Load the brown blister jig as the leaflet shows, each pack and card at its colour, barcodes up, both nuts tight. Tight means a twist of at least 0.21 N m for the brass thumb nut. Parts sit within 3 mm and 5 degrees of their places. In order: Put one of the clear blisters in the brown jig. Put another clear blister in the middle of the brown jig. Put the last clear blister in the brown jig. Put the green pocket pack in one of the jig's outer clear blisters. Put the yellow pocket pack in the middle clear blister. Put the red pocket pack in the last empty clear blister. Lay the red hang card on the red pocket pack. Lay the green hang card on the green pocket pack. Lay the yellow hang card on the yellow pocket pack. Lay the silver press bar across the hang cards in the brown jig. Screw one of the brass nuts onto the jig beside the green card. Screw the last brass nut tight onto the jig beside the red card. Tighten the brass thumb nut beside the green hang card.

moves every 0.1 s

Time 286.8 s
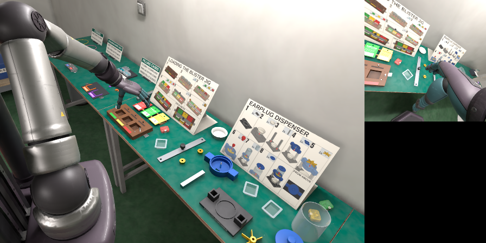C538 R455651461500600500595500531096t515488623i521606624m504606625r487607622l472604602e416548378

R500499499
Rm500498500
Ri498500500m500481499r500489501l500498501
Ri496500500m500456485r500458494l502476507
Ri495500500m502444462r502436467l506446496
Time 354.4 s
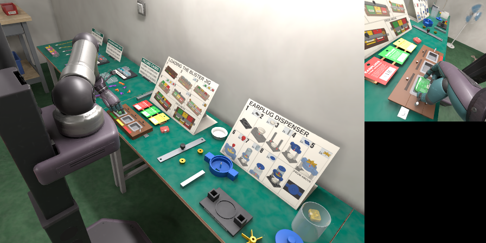C538 R420711533523595520566500425028t515516625i515575626m506544571r490540564l479540558e409599484

R500506499e496508499
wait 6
R500500498
hold
hold
Rt499501500i500499500
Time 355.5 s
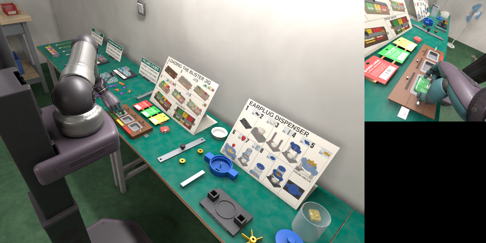C538 R420712533523595521566500425028t515516625i515575626m506544571r490540564l479540558e408601484

Rt500501500i500501500
R500499498t500498500i500503500
Rt500496500i500505500
Rt500493500i500509500m500500501r500500501
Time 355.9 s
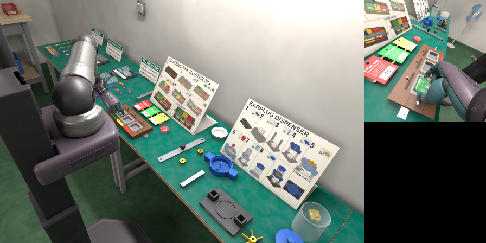C538 R420713533523595520566500425030t515515625i515577626m506544571r490540564l479540558e408601484

Rt500496500m500500502l500500501
Rr500500502
Rt500501500i500500499m500500502
Ri500499500l500499501
hold
Ri500499500
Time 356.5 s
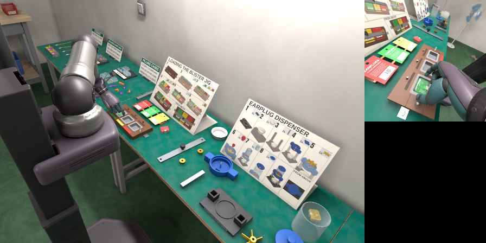C538 R420712533523595520566500425036t515511625i515582625m506544574r490540566l478539559e408600484

Rl501500500
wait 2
R501491498t501501500i500498500
R502481497500499500500m500500499r500500499l500500499
R506466495499497501500t500501500m499500500r500501500l500500501
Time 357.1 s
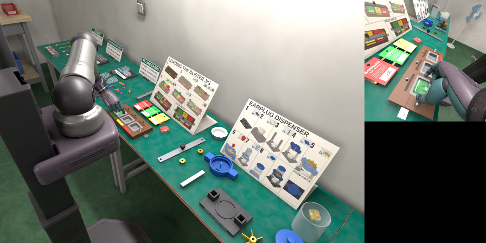C538 R421709533523595521566500425035t515512625i515580625m506544574r490540566l479539559e408598484

R511454491498495502500t500502500i500498500m500500499r500500499l500500499
R523444483497493504500t500501500m500500501r500500501l500500501e518434491
R536440474496491504500t500501500i500498500m500500499r500500499l500500499
R550444465495489505500t500502500i500498500m500500501r500500501l500500501
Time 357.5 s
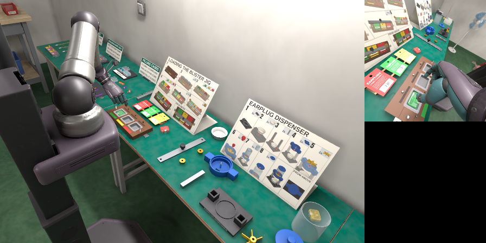C538 R428692527518597519572501431033t515513625i515579625m506544574r490540565l478539559e413578482

R559451459494488505500m500500499r500500499l501500499
R565460454493487505500i500498500m500500501r500500501l501500500e540439473
R567468451493487505500i500501500e538447471
R569475450493486505500l500500501e537455470
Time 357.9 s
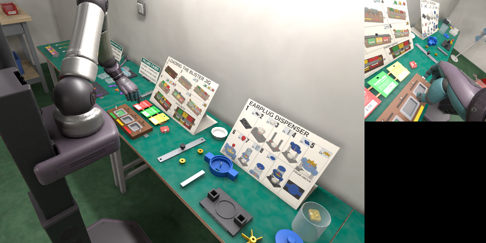C538 R449679512509599515582501442030t515515625i515577625m506543574r490540566l479539559e426556472

R570480449493486505500e537462470
R572484449492486504500
R572487449492486504500
R572489449491485504500
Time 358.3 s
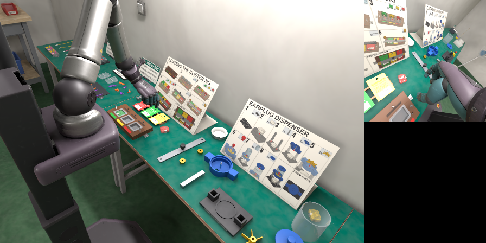C538 R472674495502600507590502456031t515515625i515578625m506543574r490540566l479539560e438545462

R572492449491485504500e533483475
R572494449491485503500
R572496449492485502500
R572497449492485502500
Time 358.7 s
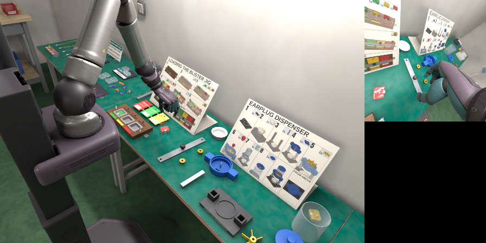C538 R495672478497600497596502473031t515515625i515578625m506544574r490540566l479539560e449540454

R572498448492486502500
R571499448491486502500e532501484
R571499449492487501500
R570499450492487500500
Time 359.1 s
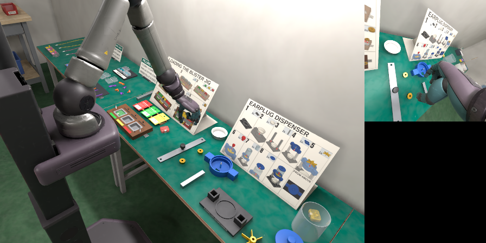C538 R518672461496599487599503488031t515515625i515578625m506544574r490540566l479539560e460540448

R569499451493488500500
R563499454493489500500
R557500458494491500500
R547499465496493500500e523510491
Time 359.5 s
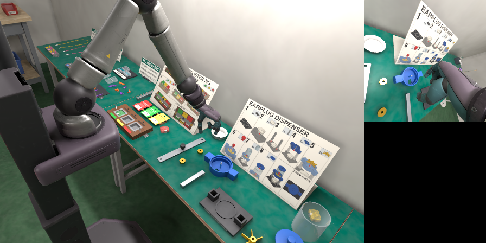C538 R538672445497598479600503500031t515515625i515578625m506544574r490540566l479539560e471542442

R539499471497494499500e518509493
R529499479498496499500e514507495
R521499485498497499500e511506495
R512499491
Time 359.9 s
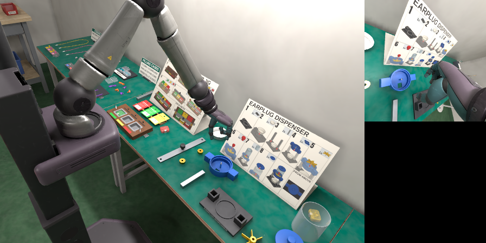C538 R548672438498597476600503504031t515515625i515578625m506544574r490540566l479539560e476544440

hold
hold
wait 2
R499500499
B500497500
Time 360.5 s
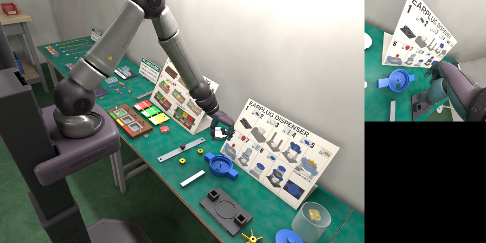C538 R549672437499597475600503505031t515515625i515578625m506544574r490540566l479539560e477545439

B500491500
B500481500
B500470500
B500460500
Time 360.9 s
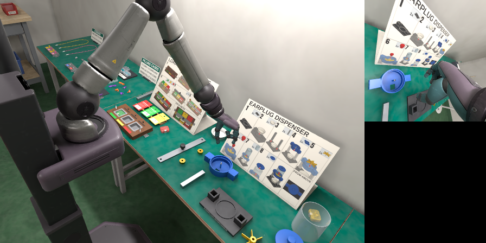C538 R554672431499597475600502505031t515515625i515578625m506544574r490540566l479539560e482545434

B501452499
B501445499
B500439499
B500435500
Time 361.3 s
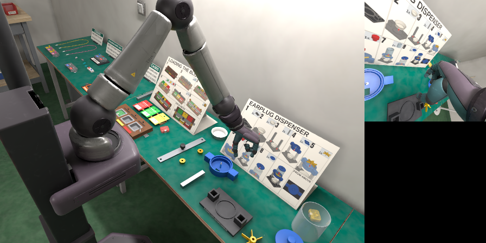C538 R571672412499597475600503505031t515515625i515578625m506544574r490540566l479539560e497545417

B500432500
B501431499
B501431499
B501432499
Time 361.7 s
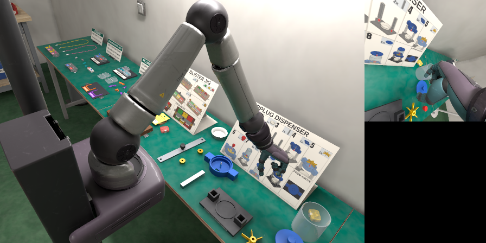C538 R590672390499597476600503504031t515515625i515578625m506544574r490540566l479539560e516545395

B500435500
B500440500
B500446500
B500453499
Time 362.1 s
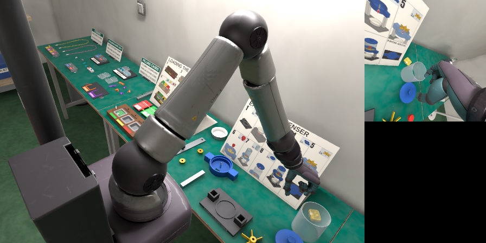C538 R607672371498597476600503504031t515515625i515578625m506544574r490540566l479539560e533545375

B500462499
B501471500
B501481500
B500491500
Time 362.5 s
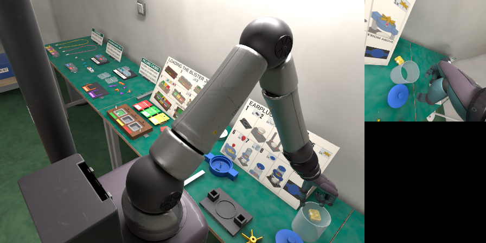C538 R614672362498597476600503504031t515515625i515578625m506544574r490540566l479539560e542545365

hold
hold
hold
hold
